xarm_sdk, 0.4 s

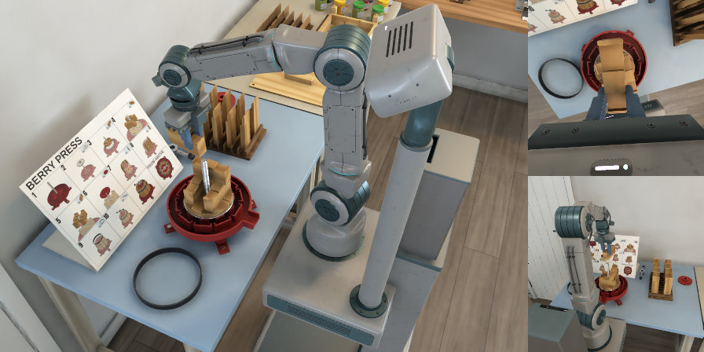R 433 34 299, 0 -6 -100, -21 -98 6, 27. Base. Camera -96 795 1146, 28 -62 -73, -91 -40 0
arm.set_servo_cartesian([433.0, 34.2, 298.7, 176.4, -0.6, -12.0])
arm.set_gripper_position(211)
base.move(0.0, 0.0, 0.0)

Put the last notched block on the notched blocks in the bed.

arm.set_servo_cartesian([388.9, 85.0, 257.4, 175.8, 0.0, -4.3])
arm.set_gripper_position(0)
